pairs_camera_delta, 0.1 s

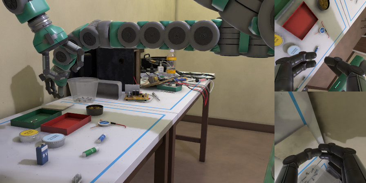R -364 10 1138, -42 66 62, -59 -72 37, 0, tips 0 -5 129, 12 4 130, -12 3 131. L -191 -49 769, 44 83 34, 84 -52 18, 17, tips 0 18 130, 12 -16 130, -12 -17 131. Camera 312, 1 -98 -22

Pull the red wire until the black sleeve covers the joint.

R: position x=+18 y=-1 z=-16 rotation rx=-2.9 ry=+5.1 rz=+0.9 grip=+6 thumb thumb_x=+0 thumb_y=-10 thumb_z=+2 index index_x=+0 index_y=+10 index_z=+0 middle middle_x=+0 middle_y=+10 middle_z=+0 | L: thumb thumb_x=+0 thumb_y=+1 thumb_z=+0 index index_x=+0 index_y=+0 index_z=+0 middle middle_x=+0 middle_y=+0 middle_z=+0
